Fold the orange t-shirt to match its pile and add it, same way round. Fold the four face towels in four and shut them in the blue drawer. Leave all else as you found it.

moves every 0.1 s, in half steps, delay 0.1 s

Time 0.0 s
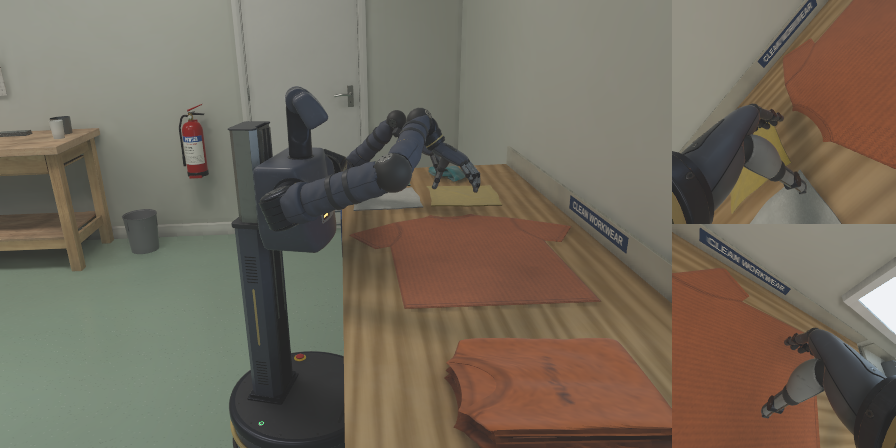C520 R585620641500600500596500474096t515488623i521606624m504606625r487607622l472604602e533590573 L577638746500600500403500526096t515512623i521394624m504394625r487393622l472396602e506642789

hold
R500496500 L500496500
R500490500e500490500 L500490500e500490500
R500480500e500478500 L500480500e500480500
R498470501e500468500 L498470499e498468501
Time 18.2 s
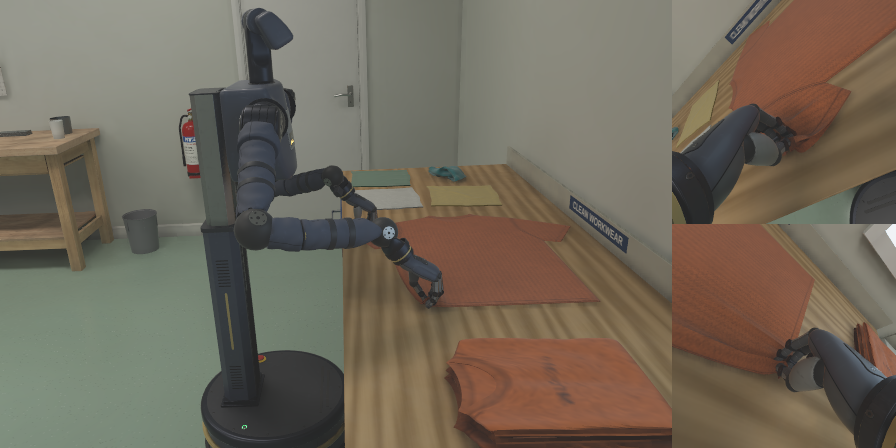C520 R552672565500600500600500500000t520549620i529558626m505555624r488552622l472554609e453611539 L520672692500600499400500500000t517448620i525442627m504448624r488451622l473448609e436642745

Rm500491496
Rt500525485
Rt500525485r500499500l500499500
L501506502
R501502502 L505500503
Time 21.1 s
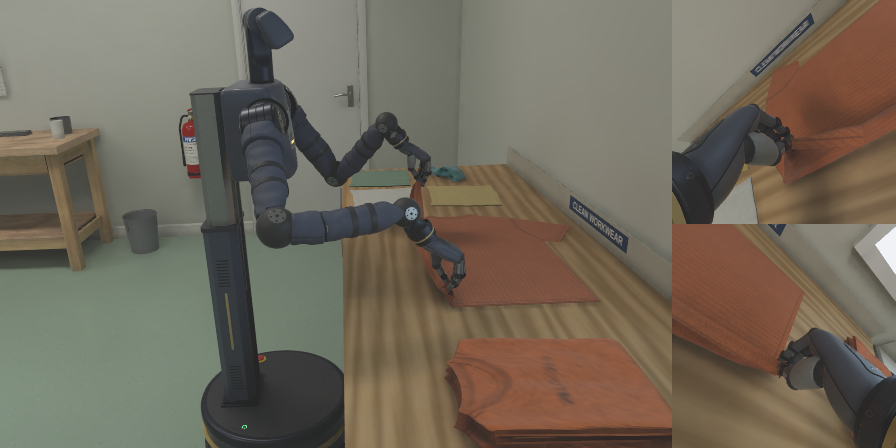C520 R566660564499600500600501500000t517550621i521561627m503555625r488550622l473551609e465610541 L566630692500600500400500500000t518448620i524441627m504448624r488451622l472449609e496632736

hold
hold
hold
hold
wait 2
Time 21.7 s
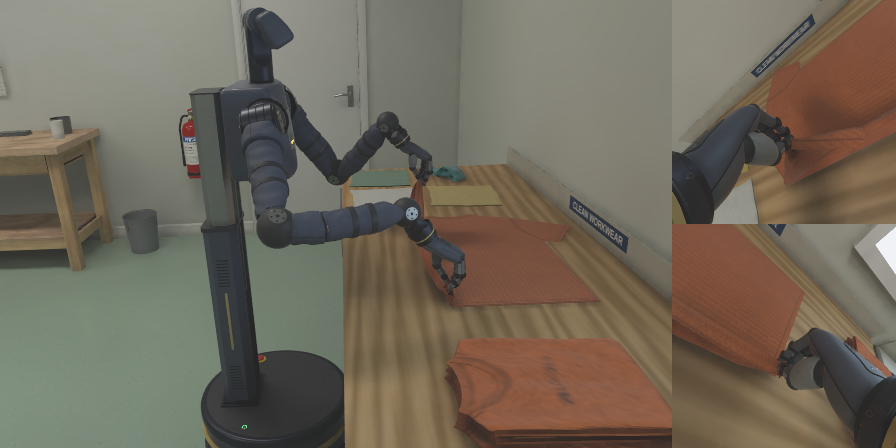C520 R566660564499600500600500500000t517550621i521561627m503555625r488550622l473551609e465611541 L566630692500600500400500500000t518448620i524441627m504448624r488451622l472449609e497631737

hold
R500500500501500502500 L506502500
R502500499501500504500 L515508500
R508500500500500506500 L527514500499500502500
R510502499499500511500 L537520499499500504500
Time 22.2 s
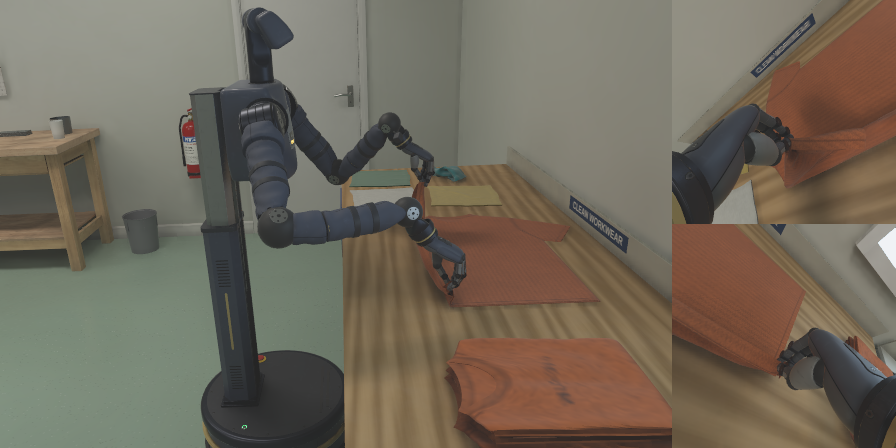C520 R566660564498600500600502500000t517550621i521561627m503555625r488550622l473551609e466611541 L568631693499600500400499500000t518448620i524441627m504448624r488451622l472449609e497631737

R512504498500500515500 L546526499500500506500e521486500
R513504500500500515500 L550530500e527476513
R515504500500500515500 L551532501501500504500e524478510
R515504500500500515500 L549532502499500504500
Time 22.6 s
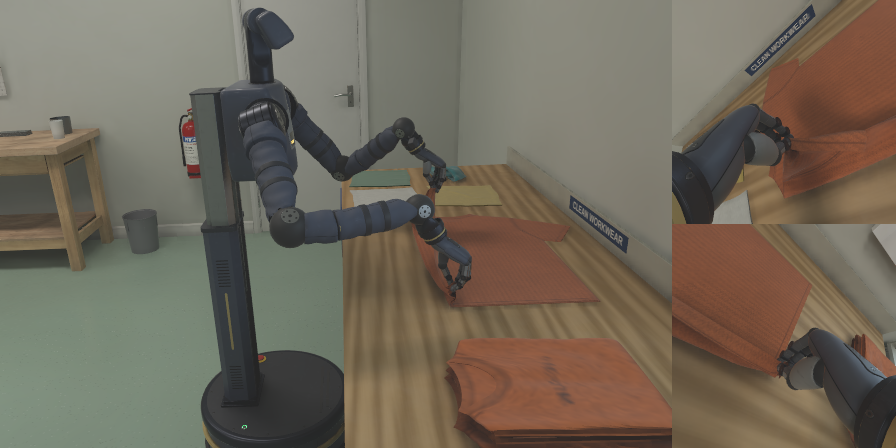C520 R569661564487599500599513500000t517550621i521561627m503555625r488550622l473551609e472611543 L579637692495600500400495500000t518448620i524441627m504448624r488451622l472449609e502628737

R515506500500500515500 L546534499499500504500
R514508498500500515500 L546534499e520482498
R514508498500500515500 L546536499501500502500e523476508
R515506500500500515500 L544536501499500502500e523480499
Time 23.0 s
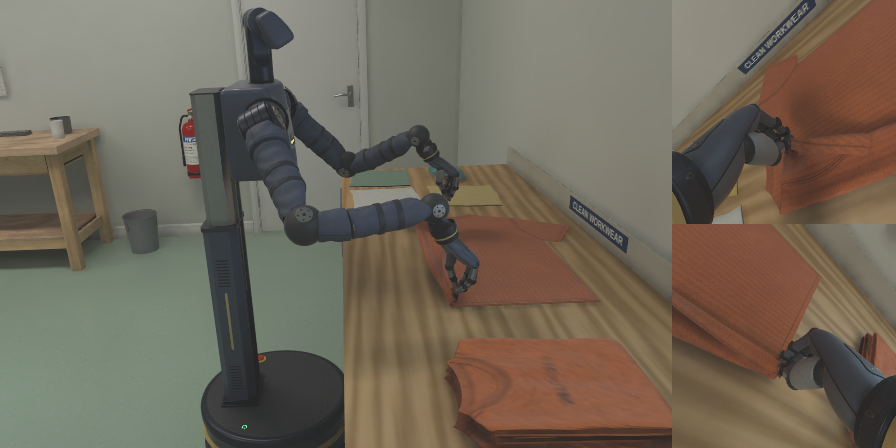C520 R571663564476597500597524500000t517550621i521561627m503555625r488550622l473551609e480612547 L589644692492600500400492500000t518448620i524441627m504448624r488451622l472449609e506624736

R515508502498500515500 L542538502499500502500
R515510500498500515500 L542540500
R514512498500500515500 L542540500501500502500
R515512500500500515500 L541540498501500502500
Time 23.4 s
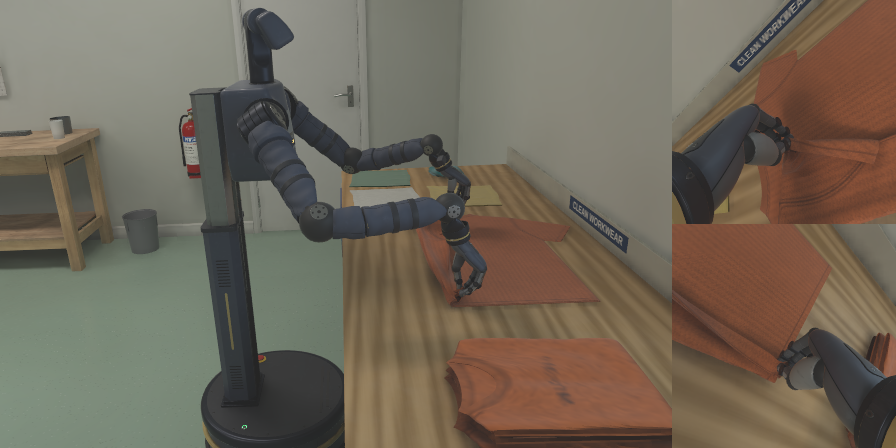C520 R574665564465594500594535500000t517550621i521561627m503555625r488550622l473551609e489612551 L598653693489599500401489500000t518448620i524441627m504448624r488451622l472449609e511620734

R516514499500500515500 L539542499501500502500
R516514499500500515500 L538544501
R516514499500500513500 L536542502501500502500
R513512500499500511500 L531536499
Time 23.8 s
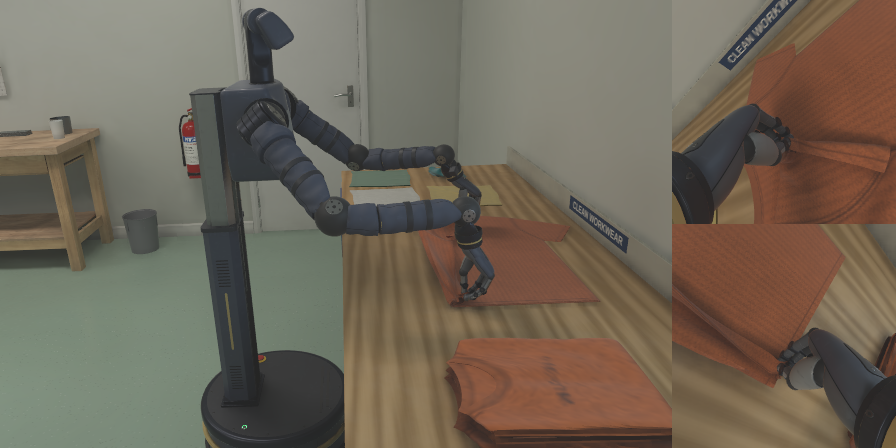C520 R577668564455589500589545500000t517550621i521561627m503555625r488550622l473551609e497611557 L607662693487599500401487500000t518448620i524441627m504448624r488451622l472449609e515616728

R508510500498500509500 L520526498500500500500
R506506498 L511518501
R502502501499500502500 L506508500
hold
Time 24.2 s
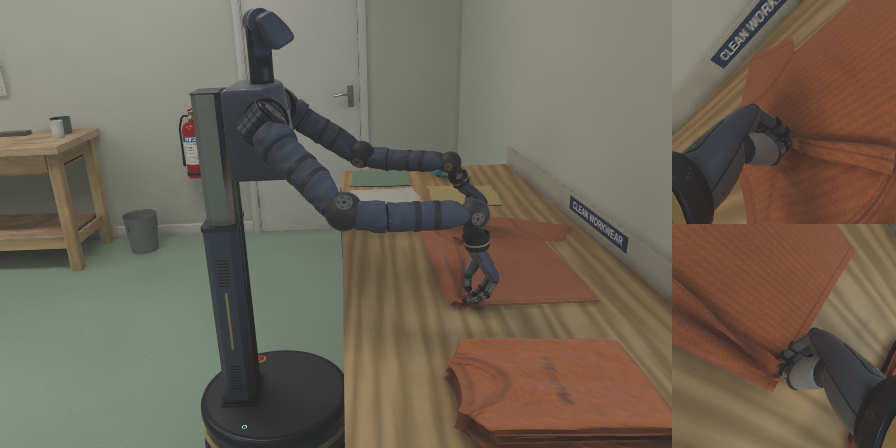C520 R579669564450587500587550500000t517550621i521561627m503555625r488550622l473551609e503609561 L611668692486599500401486500000t518448620i524441627m504448624r488451622l472449609e519612722

R500500500500500500500
hold
hold
R500498500
R502496499t502516491i499478492m501493497r500502500l499502500 L502500499t501486492i496520491m501505497r500497500l500498500
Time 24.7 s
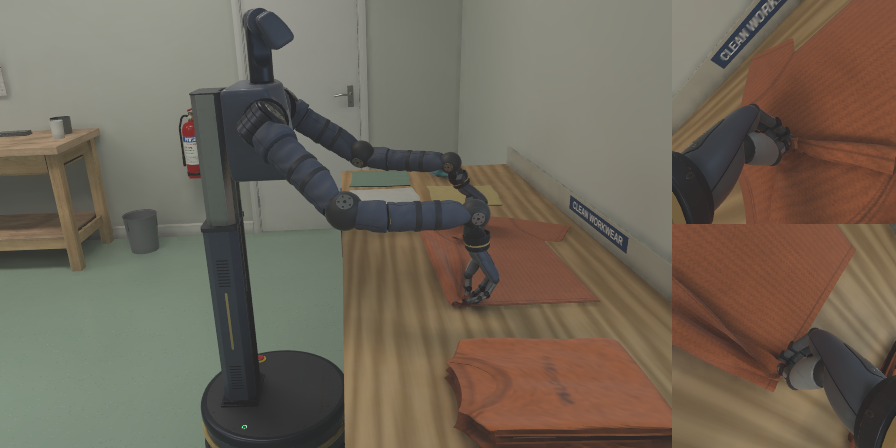C520 R579669564450587500587550500000t517550621i521561627m503555625r488550622l473551609e503609562 L611668692486599500401486500000t518448620i524441627m504448624r488451622l472449609e519612722

R504496499t500498500i500490496m501500499r500507500l500506500 L502502499t499504501i497508496m500498500r500492500l499493500
R504498501t498486503i500497498m501504500r500508500l500507500 L502500499t498515504i497502498m500495501r500490500l500490500
R504498501t497480504i498502498m501509501r500511500l500509500 L502502501t497523505i497497498m500489501r500487500l500489500
R504496501i498499499m501505501r500505500 Lt497522505i498501498m501491501r500494500l500494500
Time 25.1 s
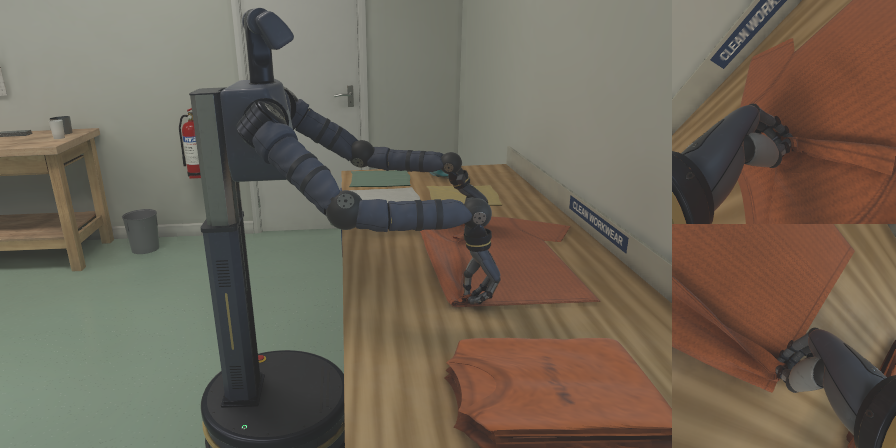C520 R580669564450586500586550500001t517543622i522559626m504557625r488557622l473557609e504609562 L612668692487599500401487500000t517455621i522440626m504444625r488443622l472442609e519611722

R504496501t499485501i499507499m500508500r500508500l500508500 L502500499t499517502i499493500m501490501r500492500l500492500
R502496501t500496500i500503500m500503500r500504500 L502500499t500505501i500496501m500496501r500497500l500495500
R502496501t500495500i501507500m500506500r500507500l500508500 L502500499t500504500i500493501m500495500r500494500l501493500
R504496499t500498500 L502500499
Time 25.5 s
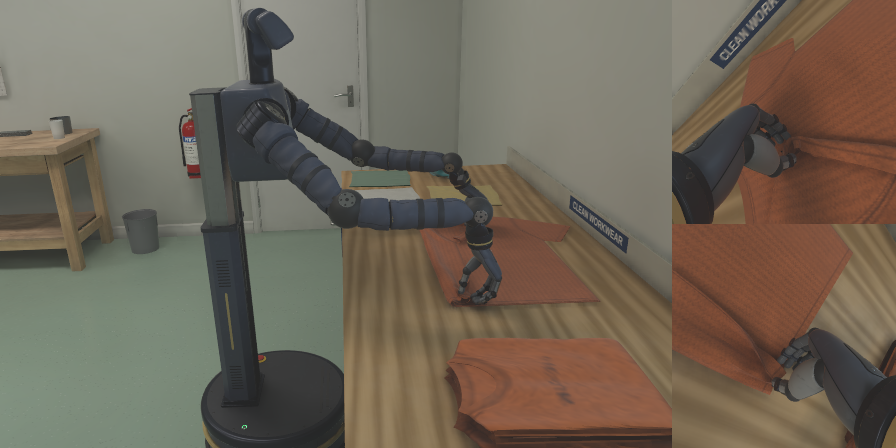C520 R581668564450586500587550500022t515527624i521564625m504565625r488565622l472566609e505608563 L612669693486599500401486500024t515474625i521436625m504434626r488435622l472433609e519611721

R504498499t500495500i500506500m500506500r500506500l500507500 L504500499t500504500i500494500m500495500r500494500l500494500
R504496501i500504500
R504488501501500496500r500503500 L500494500
R504478501502500491500 L500484500
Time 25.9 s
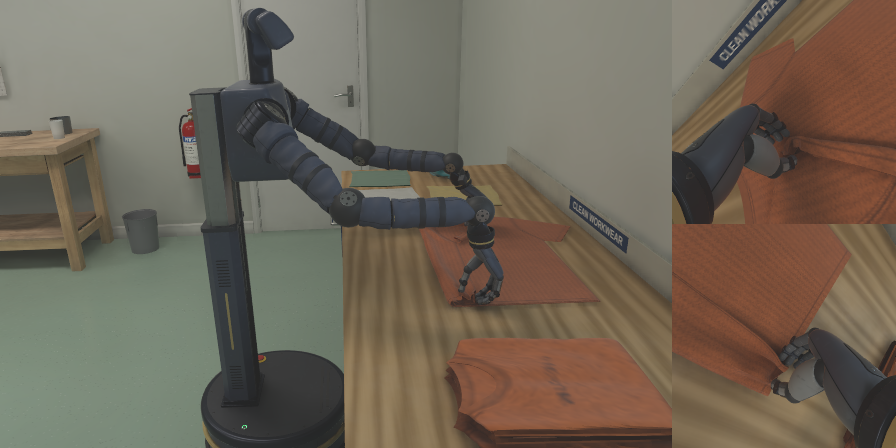C520 R582667564450587500587550500033t515523624i521570625m504571625r488571622l472573609e506608563 L613668692486599500401486500032t515477625i521429625m504429626r488429622l472427609e520610721

R506462500499500484500 L498470501499500498500
R508450500499500475500 L498456501499500496500
R512444498500500471500 L496448501500500494500
R515444500501500468500 L494444502500500492500
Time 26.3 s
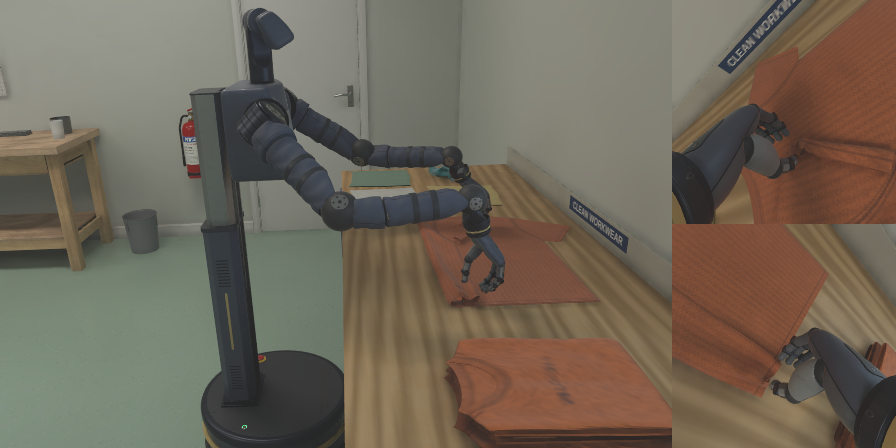C520 R584659564464593499593536500034t515522624i521571625m504571625r488572622l472574609e501608558 L613661692489599500401489500033t515477625i521429625m504429626r488428622l472427609e519611723

R517446501501500468500 L488446502500500492500
R519452501501500468500 L482448501500500492500
R519460501500500471500e473496479 L477452501499500490500
R515466500501500475500 L473458502500500492500
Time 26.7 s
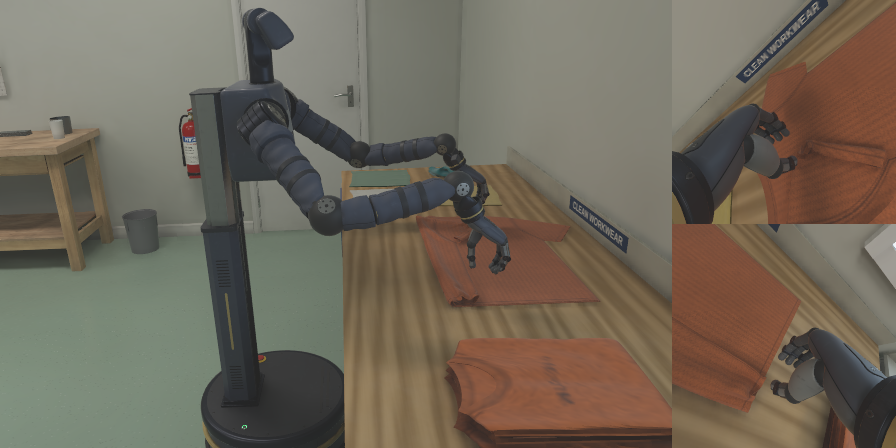C520 R589648564487599500599513500034t515522624i521571625m504571625r488572622l472574609e494609553 L610649692496600500400496500033t515477625i521429625m504429626r488428622l472426609e517613728

R511476501501500481500 L477470501501500496500
R508488500500500487500 L485482500501500498500
R504496499500500494500 L494492500
R502498499 L500498500500500500500
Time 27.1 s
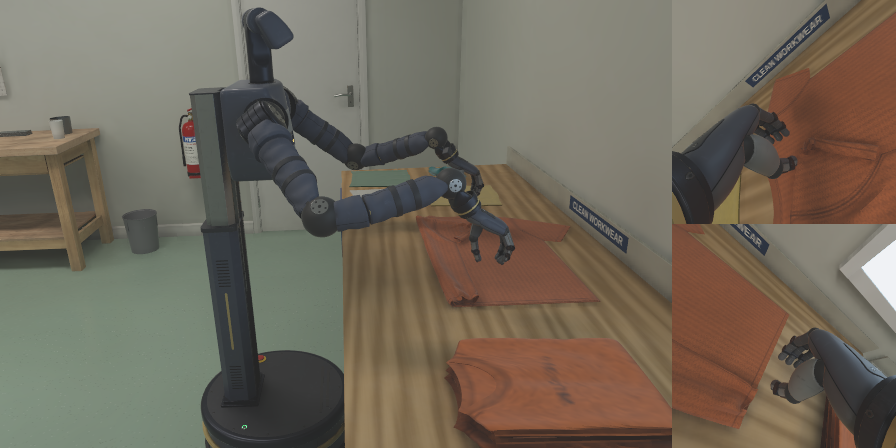C520 R592643564499600500600501500034t515522624i521571625m504571625r488572622l472574609e490608550 L606643693500600500400500500033t515477625i521429625m504429626r488428622l472426609e514616732

R500500500 L500500500
hold
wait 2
L498502499500504500500t501494499i500502499m500501499r500505500l500505500
L491504498500508500500t501486497i500506499m500504499
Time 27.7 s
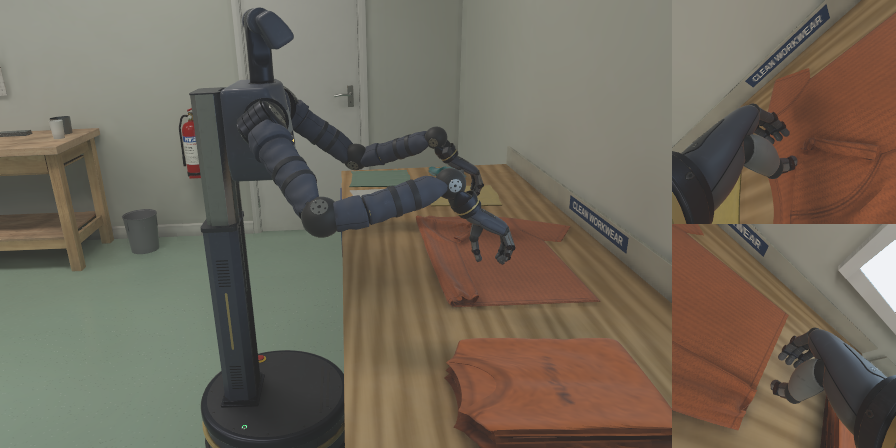C520 R592643564500600500600500500034t515522624i521571625m504571625r488572622l472574609e490608550 L606643692500600500400500501033t515477625i521429625m504429626r488429622l472427609e514616732

L485510500500516500500t500495499i500501500m500501500
L481518499500522500500t501489497i500505499m500503499
L479524498500526500500t500505501i500501500m500502500
L478528496498528501500t500497500i500503500e483510528
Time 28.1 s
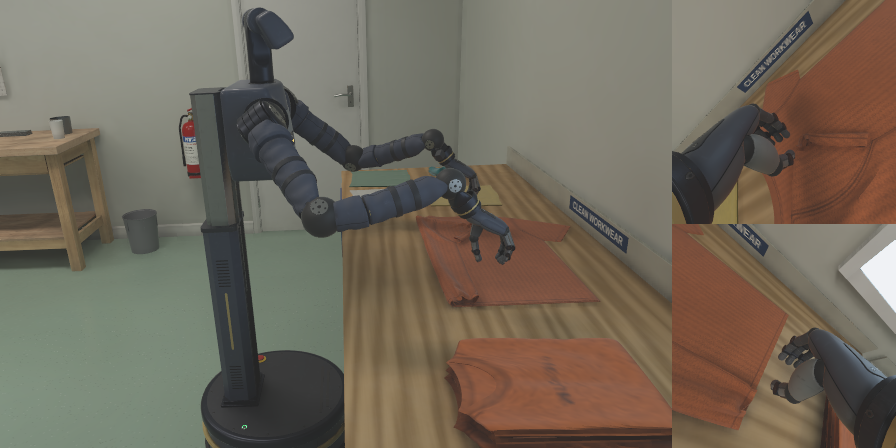C520 R592643564500600500600500500034t515522624i521571625m504571625r488572622l472574609e490608550 L602646692500600500401500514018t516466622i521434624m504432625r488433622l472431609e512618735

L478534496498530501500t501490497i500506499m500503499
L482536497500530500500t500501500i500499500m500500501
L484540496500528500500t499508502i500498501m500500501
L489542497500528500500
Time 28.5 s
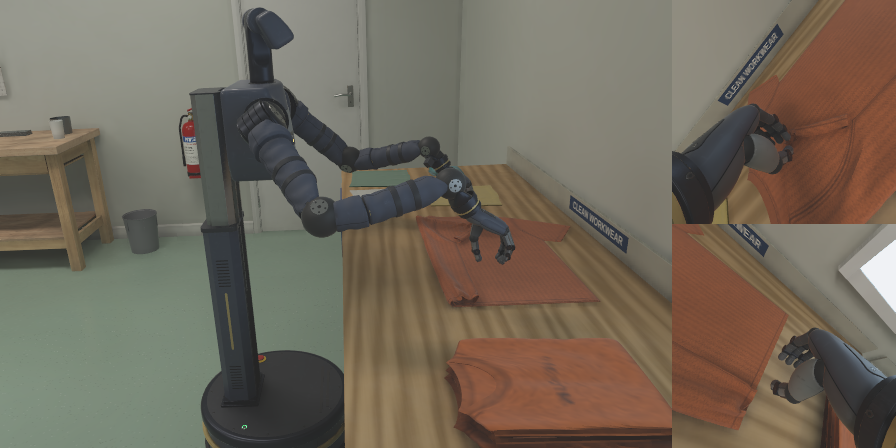C520 R592643564500600500600500500034t515522624i521571625m504571625r488572622l472574609e490608550 L598654691500600500407500536014t516464622i521436624m504434625r488433622l472431609e509620740

L491544497500528500500
L493548496498524501500
L494550495498520501500
L496546495500516500500
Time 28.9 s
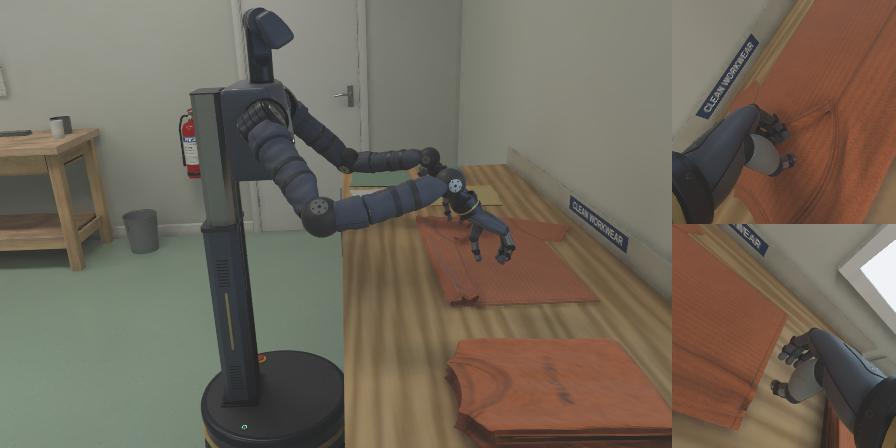C520 R592643564500600500600500500034t515522624i521571625m504571625r488572622l472574609e490608550 L596664690500600500415500553024t515473625i521434626m504434626r488433622l472431609e507622741

L499536496500510500500
L501524496499506498500
L503512497
L507504496
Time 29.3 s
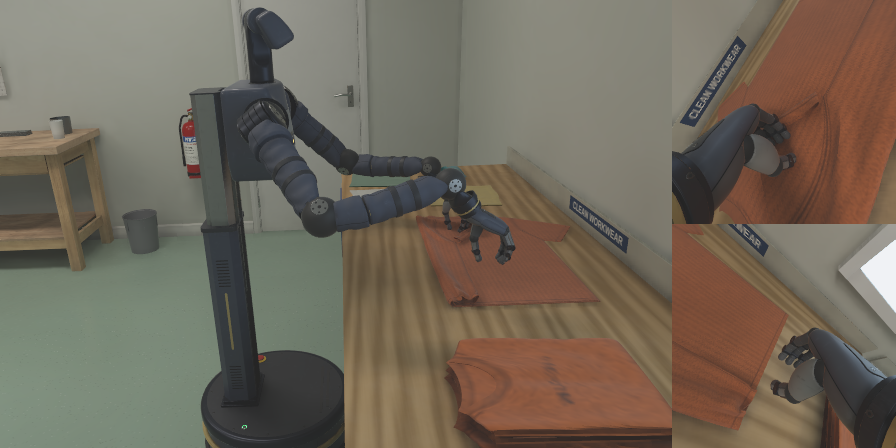C520 R592643564500600500600500500034t515522624i521571625m504571625r488572622l472574609e490608550 L596671689500600500419500559024t515473625i521434626m504434626r488433622l472431609e506623740

L514500490
L520500483
L525502480
L529500479
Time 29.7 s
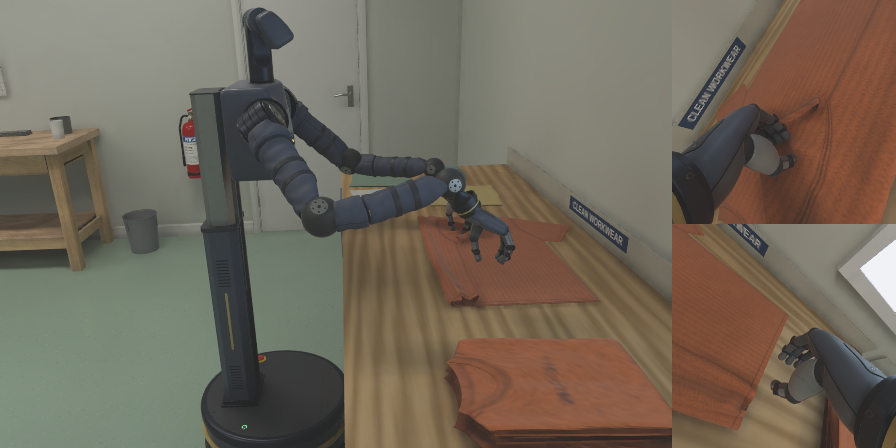C520 R592643564500600500600500500034t515522624i521571625m504571625r488572622l472574609e490608550 L600671687500600500419500559024t515473625i521434625m504434625r488433622l472431609e509621737

L532500474
L534500473500500500500t501499500
L534500473
L534500475
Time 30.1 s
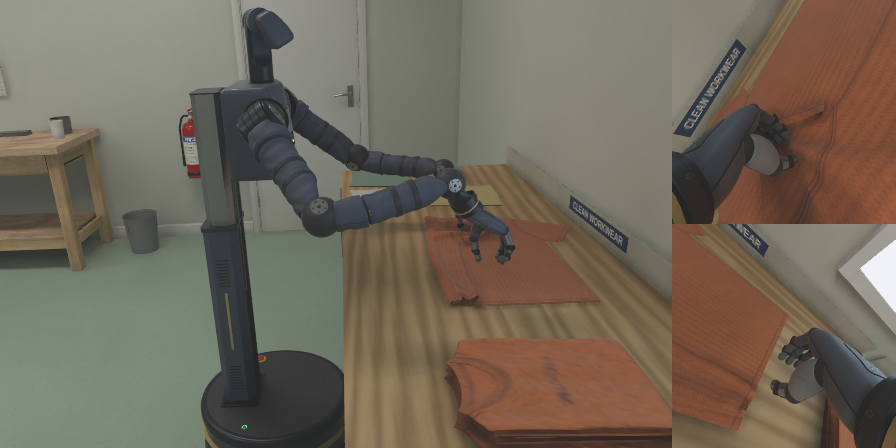C520 R592643564500600500600500500034t515522624i521571625m504571625r488572622l472574609e490608550 L607672681500600500419500559024t515473625i521434625m504434625r488433622l472431609e515616728

L530500476t500499499i501499500
L525500480t500499499
L521500485
L516496491m500499500
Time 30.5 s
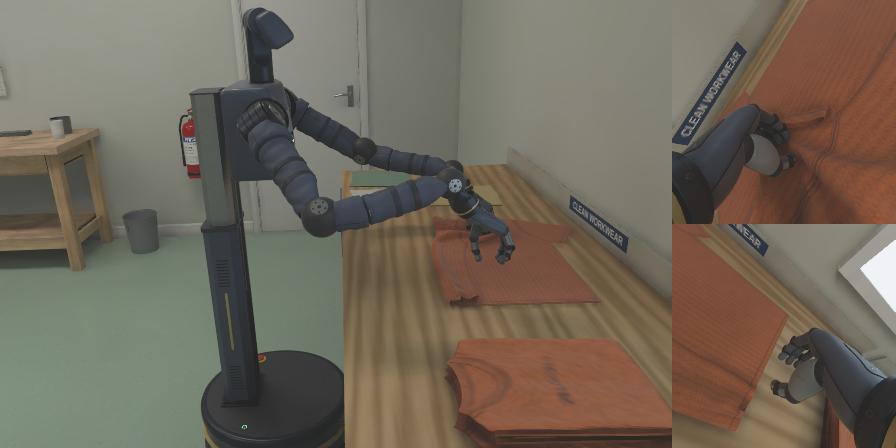C520 R592643564500600500600500500034t515522624i521571625m504571625r488572622l472574609e490608550 L613672677500600500419500559023t515473624i521434625m504434625r488433622l472431609e521608718

L510484497e510482499
L506472500e505492517
L501468504500494500500
L499466502500488500500t500501501
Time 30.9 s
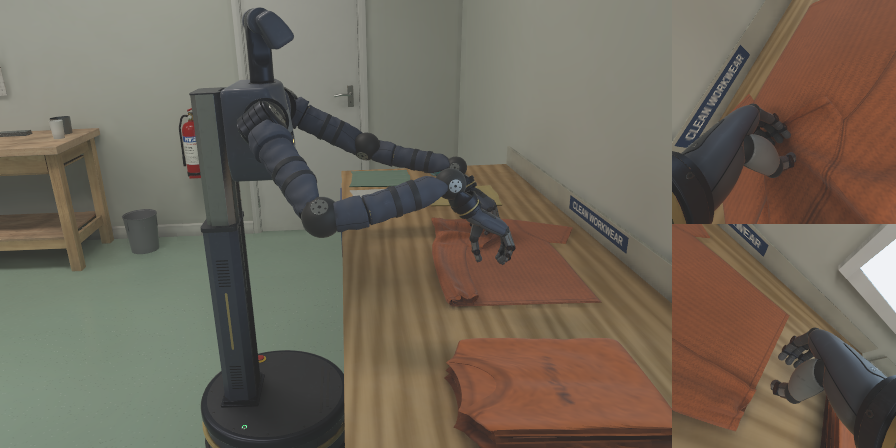C520 R592643564500600500600500500034t515522624i521571625m504571625r488572622l472574609e490608550 L615667676500600500419500559024t515472624i522433625m504433625r488433622l472431609e523604717

L499468502500484500500
L497468505500482500500
L496468507500482500500
L497468509500484500500
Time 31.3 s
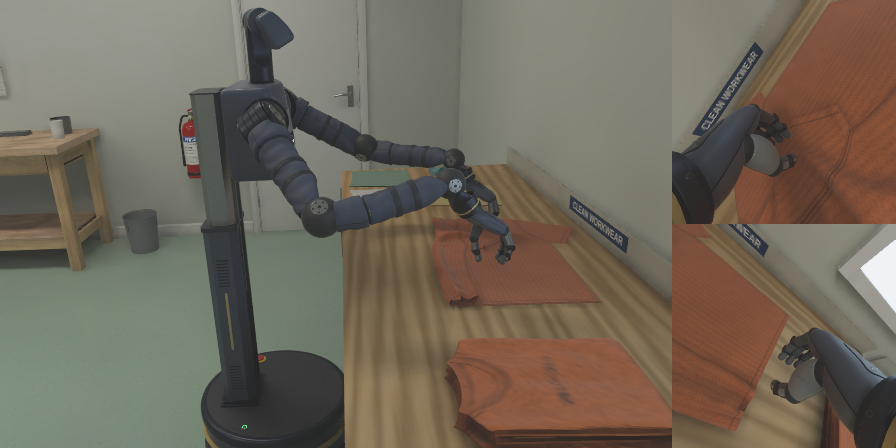C520 R592643564500600500600500500034t515522624i521571625m504571625r488572622l472574609e490608550 L615660677500600500412500548025t515473625i522433625m504433625r488433622l472431609e522606722

L495468510500484500500
L493468512500484500500
L492468515501484502500
L493470517501482502500
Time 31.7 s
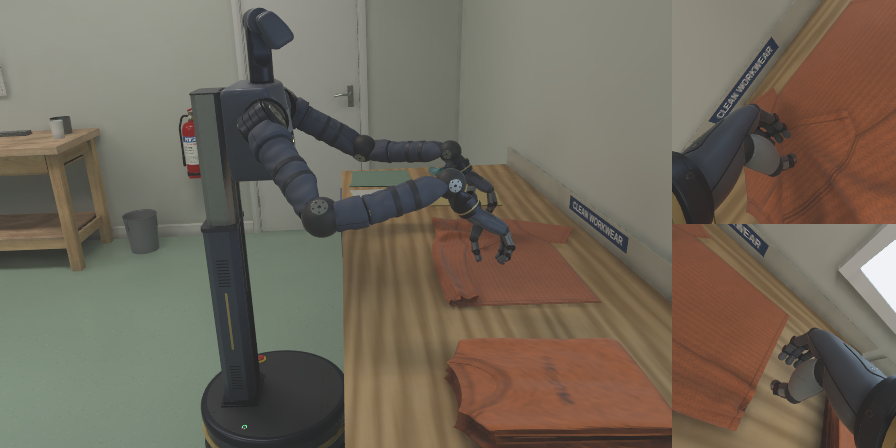C520 R592643564500600500600500500034t515522624i521571625m504571625r488572622l472574609e490608550 L613653679501600500407500537025t515473625i522433625m504433625r488433622l472431609e521608727

L491470517500482500500
L489470518500484500500
L489472518500484500500
L488476516500486500500
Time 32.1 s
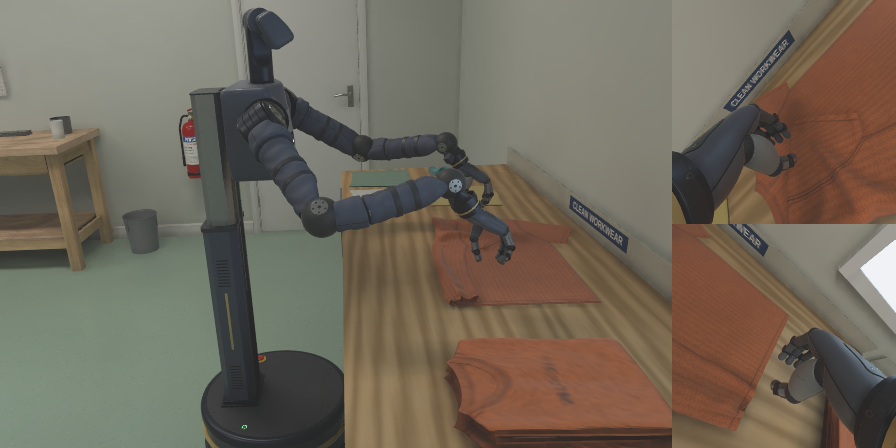C520 R592643564500600500600500500034t515522624i521571625m504571625r488572622l472574609e490608550 L611647683500600500403500524025t515473625i522433625m504433625r488433622l472431609e520609731

L491484513501490502500
L495490510501494502500
L497494503
hold
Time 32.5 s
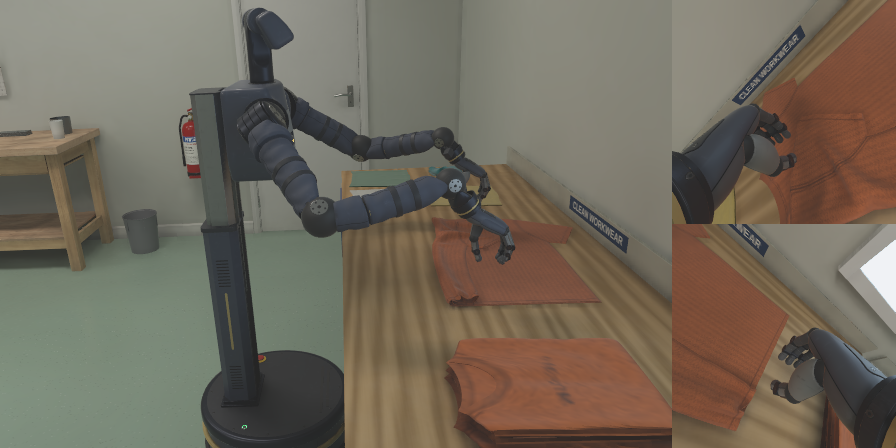C520 R592643564500600500600500500034t515522624i521571625m504571625r488572622l472574609e490608550 L610643685500600500402500518025t515473625i522433625m504433625r488433622l472431609e519609733

hold
L494500508
L486502517
L474506531
L465508542
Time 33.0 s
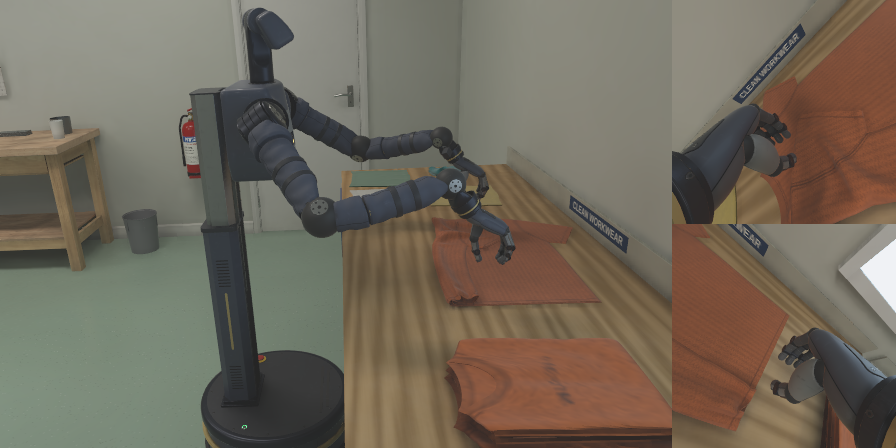C520 R592643564500600500600500500034t515522624i521571625m504571625r488572622l472574609e490608550 L608644687500600500402500518025t515473625i522433625m504433625r488433622l472431609e518610735

L459514546
L458520546e465518557
L461524545
L465526544
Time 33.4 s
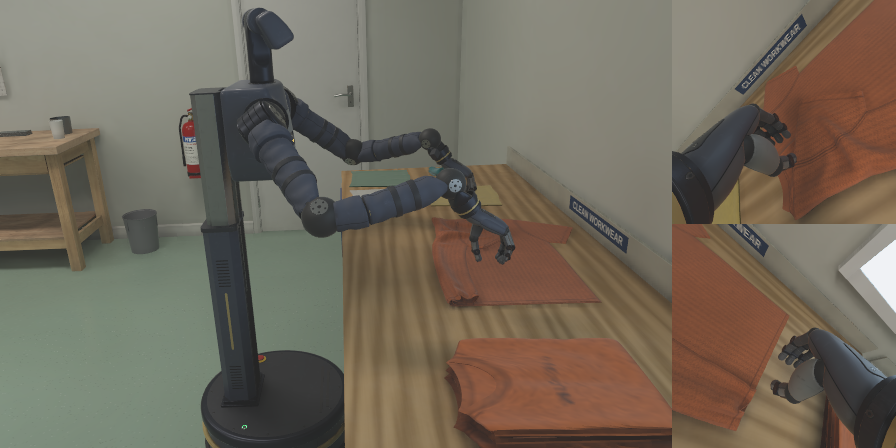C520 R592643564500600500600500500034t515522624i521571625m504571625r488572622l472574609e490608550 L600647696500600500402500518025t515473625i522433625m504433625r488433622l472431609e511615746

L465530538
L469534535
L474536531
L476536526
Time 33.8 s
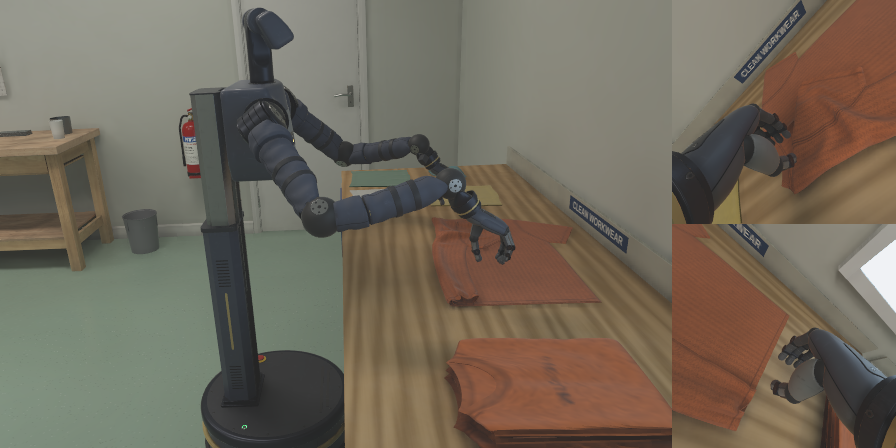C520 R592643564500600500600500500034t515522624i521571625m504571625r488572622l472574609e490608550 L592653705500600500402500518025t515473625i522433625m504433625r488433622l472431609e503619755

L479538521
L481540520
L486544515
L491544511
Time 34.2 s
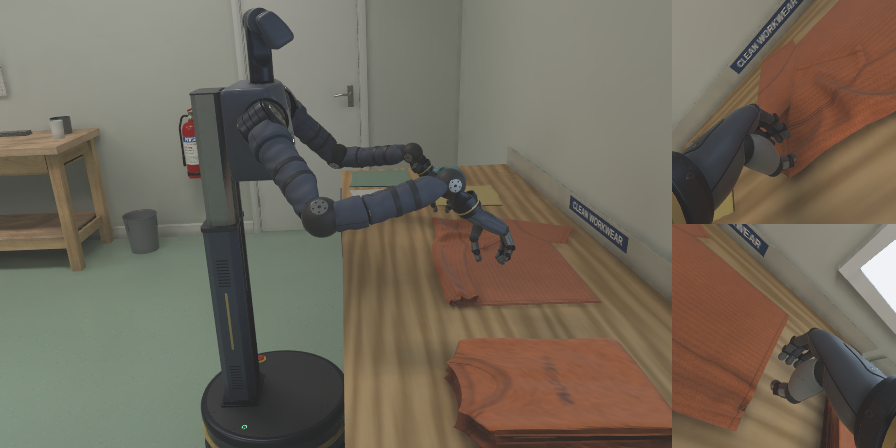C520 R592643564500600500600500500034t515522624i521571625m504571625r488572622l472574609e490608550 L587661710500600500402500518025t515473625i522433625m504433625r488433622l472431609e497621759

L493534506
L495524504
L499516502
L500514500
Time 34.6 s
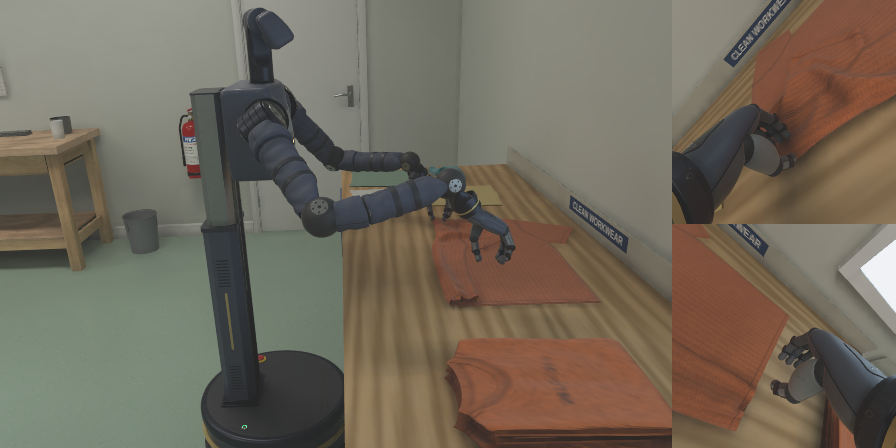C520 R592643564500600500600500500034t515522624i521571625m504571625r488572622l472574609e490608550 L586669712500600500402500518025t515473625i522433625m504433625r488433622l472431609e494624759

L500512500
L500510500
L500506500
Li499500500
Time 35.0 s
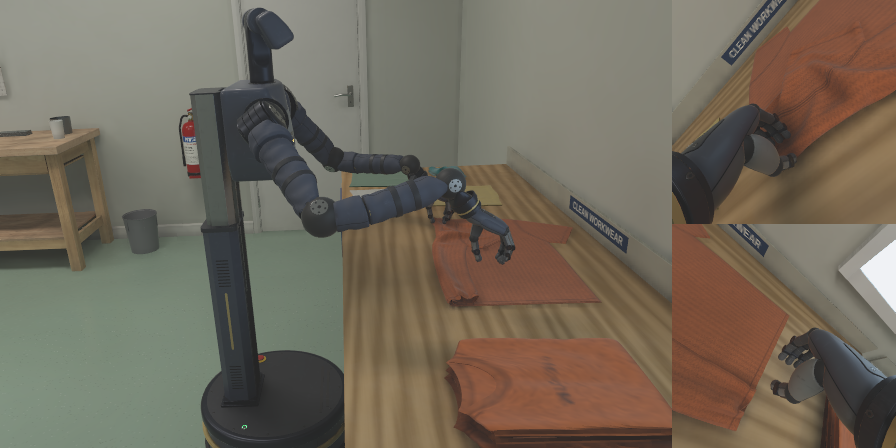C520 R592643564500600500600500500034t515522624i521571625m504571625r488572622l472574609e490608550 L586672712500600500402500518025t515473625i522434625m504433625r488433622l472431609e494624759

L500504500
hold
Lm500501500
hold
Lt500498499m500499500r500503500l500503500
Lt500493499i500502500m500501500r500506500l500506500
Lt501488497i500505499m500502499r500505500
Lt501485496i500507498m500503499
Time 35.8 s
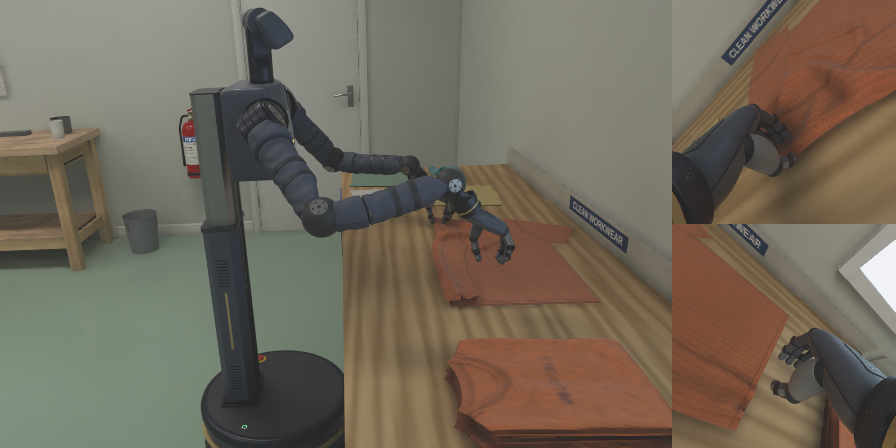C520 R592643564500600500600500500034t515522624i521571625m504571625r488572622l472574609e490608550 L586672712500600500402500518022t515471624i521434625m504434625r488436622l472434609e494624759

Li500507498m500503499r500502500
L498502501
Lm500502500l500501500
Lt500498500i500502500m500502500r500501500
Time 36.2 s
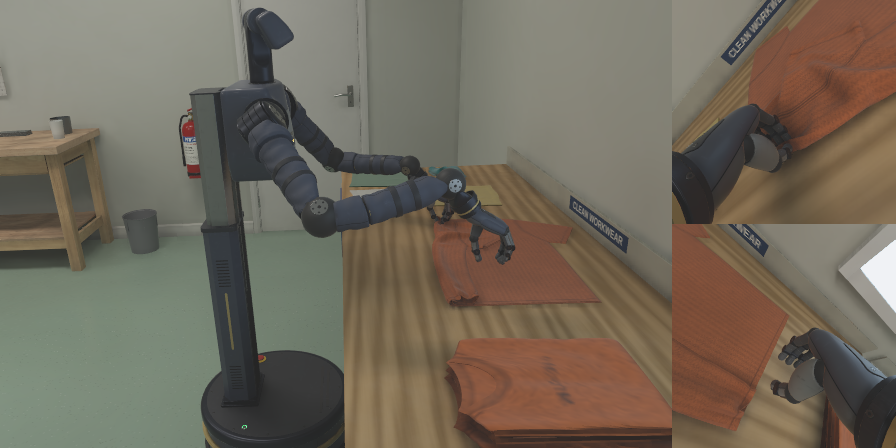C520 R592643564500600500600500500034t515522624i521571625m504571625r488572622l472574609e490608550 L586672712500600500402500518004t516458621i521441624m504437624r488440622l472437609e493624759

Lm500502500r500501500l500502500
Lt500498500i500503500m500502500
Lt500497499m500502500r500502500l501502500
Lt500496499i500504499m500502500r500502500
Lm500502500r500502500l500502500
Lm500502500
Lt500496499i500504499m500502500r500501500
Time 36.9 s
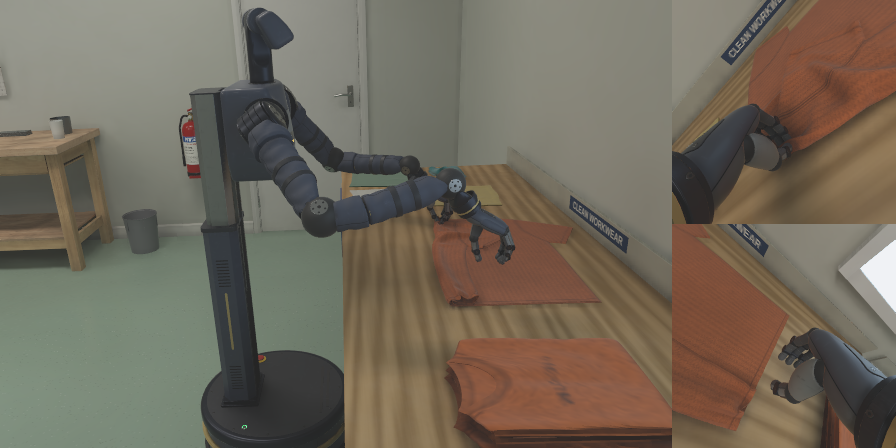C520 R592643564500600500600500500034t515522624i521571625m504571625r488572622l472574609e490608550 L586672712500600500402500518000t516456621i521442624m504440624r488443622l472441609e493624759

Lr500501500l500501500
Li500505499m500502500
Lt500495498r500502500l500502500
Li499506498m500502499
Lm500502499
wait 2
L498498501
L497494503500498500500
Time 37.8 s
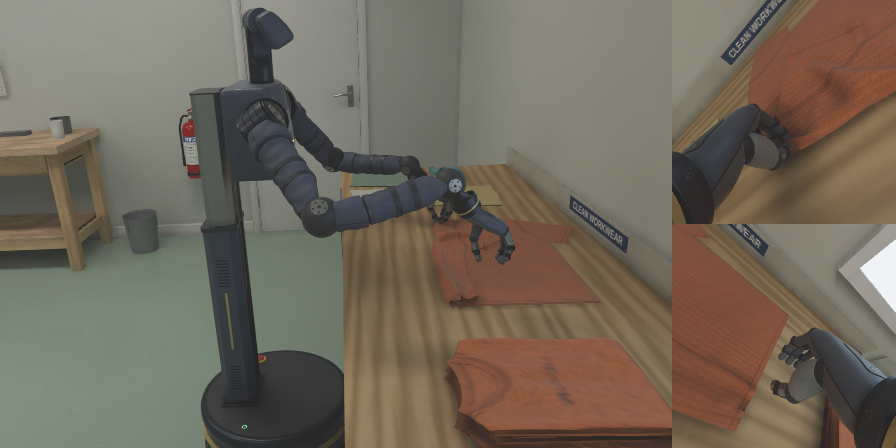C520 R592643564500600500600500500034t515522624i521571625m504571625r488572622l472574609e490608550 L586672712500600500402500518000t516456621i520442625m504442624r488445622l472444609e493624759

L493490506500496500500
L488490508500496500500
L484492509500494500500
L482494510500492500500
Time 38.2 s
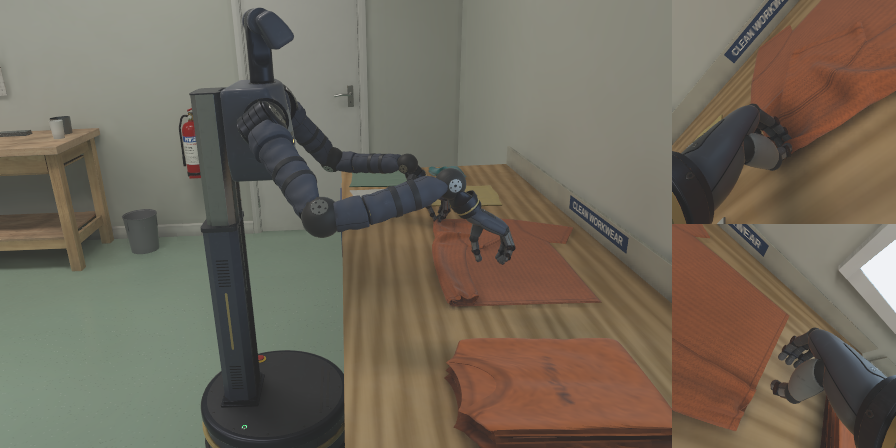C520 R592643564500600500600500500034t515522624i521571625m504571625r488572622l472574609e490608550 L584670713500600500401500515000t516456621i520442625m504442624r488445622l472444609e492624760

L480498510500492500500
L477500513500494500500
L476498516500494500500
L473498514500492500500
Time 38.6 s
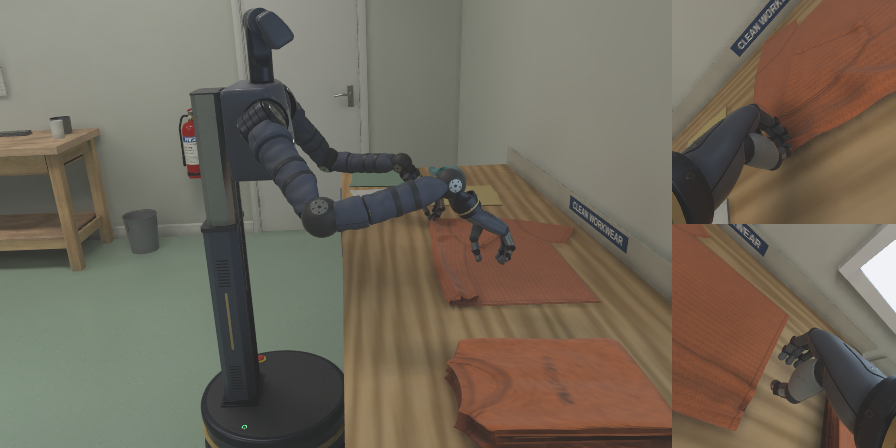C520 R592643564500600500600500500034t515522624i521571625m504571625r488572622l472574609e490608550 L579670716500600500400500510000t516456621i520442625m504442624r488445622l472444609e488625762

L475500514500494500500
L477500513500494500500
L482500510
L487500506501498502500
